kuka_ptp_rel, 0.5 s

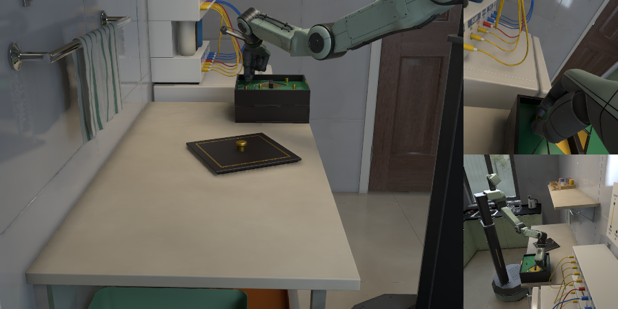R joints 80 58 43 -32 -76 71, 136 -821 914, 8 -18 -98, -83 -56 3, 1, tips 19 42 148, 22 69 150, 8 54 76, -13 52 67. Torso joints 572. Base. Camera 1129 875 1332, -45 -83 -34, -88 48 0

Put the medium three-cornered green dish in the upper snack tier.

PTP_REL {A1 0.00, A2 -0.07, A3 -0.30, A4 -0.05, A5 0.32, A6 0.20}
GRIP(0.0)
SET_thumb({thumb_x -0.2, thumb_y -2.2, thumb_z 0.7})
SET_index({index_x 0.0, index_y 1.4, index_z 0.9})
